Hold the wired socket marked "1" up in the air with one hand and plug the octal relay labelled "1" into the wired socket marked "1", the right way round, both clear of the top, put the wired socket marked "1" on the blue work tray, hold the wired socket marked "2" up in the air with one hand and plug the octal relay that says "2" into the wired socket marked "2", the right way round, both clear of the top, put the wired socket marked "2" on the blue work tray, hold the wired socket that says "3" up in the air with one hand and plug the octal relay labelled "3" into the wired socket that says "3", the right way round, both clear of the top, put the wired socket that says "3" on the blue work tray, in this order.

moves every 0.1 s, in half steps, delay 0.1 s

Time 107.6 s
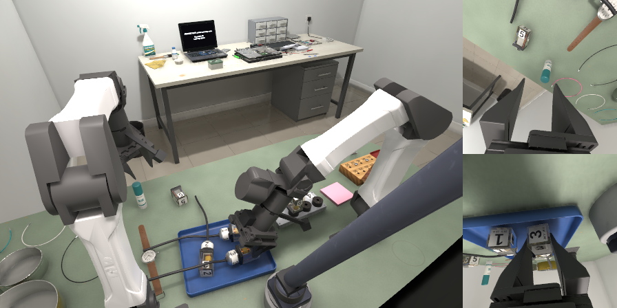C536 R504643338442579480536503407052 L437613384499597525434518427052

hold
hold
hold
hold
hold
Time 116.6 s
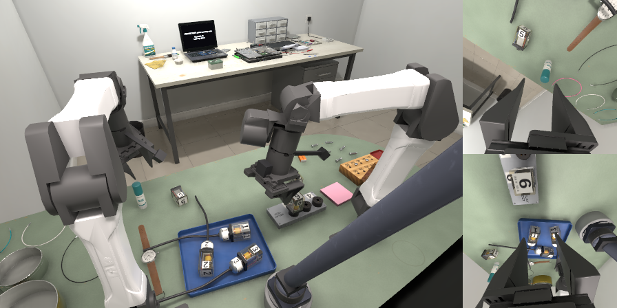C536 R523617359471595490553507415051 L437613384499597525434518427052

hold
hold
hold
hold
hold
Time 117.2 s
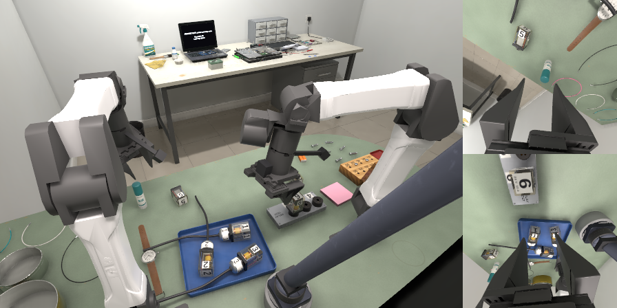C536 R523617359471595490553507415051 L437613384499597525434518427052

done
